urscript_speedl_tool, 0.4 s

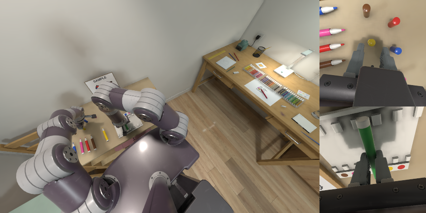R -278 808 294, -15 96 25, -86 0 -51, 16. L -596 780 265, -43 90 -8, -19 0 98, 34. Base. Camera 859, 0 88 48, 100 0 0

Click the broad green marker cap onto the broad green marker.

speedl(in_tool([0.004, 0.004, 0.056, 0.02, 0.01, -0.01]), a=5) # right
rq_move(254) # right
speedl(in_tool([0.000, 0.001, 0.001, 0.00, 0.00, 0.00]), a=5) # left
rq_move(163) # left
set_base([0.000, 0.000, 0.000])
